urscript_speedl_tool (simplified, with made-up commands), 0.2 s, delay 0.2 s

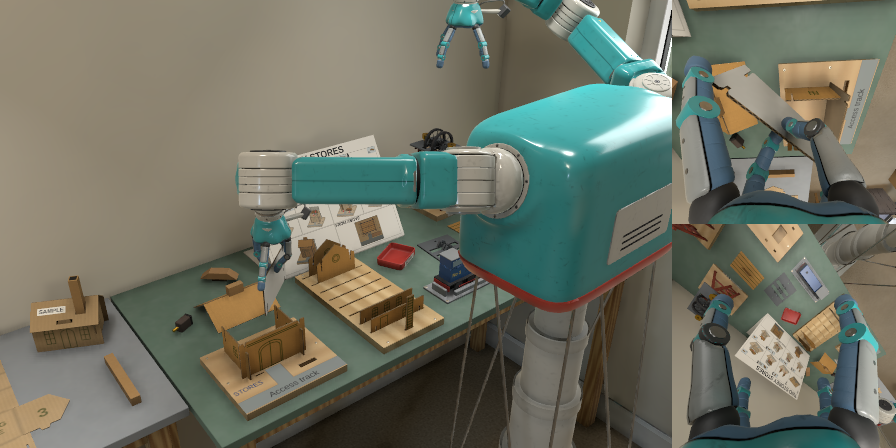R 287 393 1550, 0 100 0, -79 0 -61, 126, tips 0 -73 123, 72 0 123, 0 72 123, -72 0 123. L -154 753 1216, 0 100 0, 98 0 -21, 0, tips 0 5 123, 89 0 115, 0 -6 123, -87 0 116. Base. Camera 931, -1 47 88, 100 2 0

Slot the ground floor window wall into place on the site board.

right: speedl(in_tool([0.000, 0.000, 0.000, 0.00, 0.00, 0.00]), a=5)
right: rq_move(0)
right: set_thumb([0.000, 0.000, 0.000])
right: set_index([0.000, 0.000, 0.000])
right: set_middle([0.000, 0.000, 0.000])
right: set_ring([0.000, 0.000, 0.000])
left: speedl(in_tool([-0.130, -0.018, 0.003, 0.01, -0.01, 1.26]), a=5)
left: rq_move(255)
left: set_thumb([0.000, 0.000, 0.000])
left: set_index([0.000, 0.000, 0.000])
left: set_middle([0.000, 0.000, 0.000])
left: set_ring([0.000, 0.000, 0.000])
set_base([0.000, 0.000, 0.00])
